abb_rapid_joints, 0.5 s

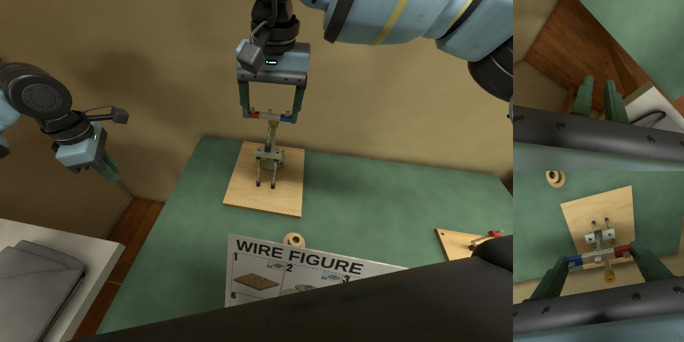R joints 136 24 -89 89 -75 98 87, 523 -96 296, -1 0 -100, 35 94 -1, 87. L joints 124 49 -95 97 93 -88 -33, 539 281 161, -1 0 -100, -99 -17 1, 17. Torso joints 366. Base. Head -10 52. Camera 203 -13 528, 61 -11 -79, -17 -98 0
T_ROB_R: MoveAbsJ [136.3,24.2,-88.9,89.1,-74.9,98.2,86.6], vmax, fine, tool0;
T_ROB_R: g_MoveTo 86.7;
T_ROB_L: MoveAbsJ [124.2,49.4,-95.1,96.7,92.9,-88.5,-33.2], vmax, fine, tool0;
T_ROB_L: g_MoveTo 17.0;
Set_torso [366.1];
Set_base [0.0,0.0,0.0];
Set_head [-9.9,52.0];

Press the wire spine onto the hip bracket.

T_ROB_R: MoveAbsJ [136.0,24.3,-89.0,88.9,-75.3,97.9,86.3], vmax, fine, tool0;
T_ROB_R: g_MoveTo 76.8;
Set_base [0.0,-0.1,0.0];
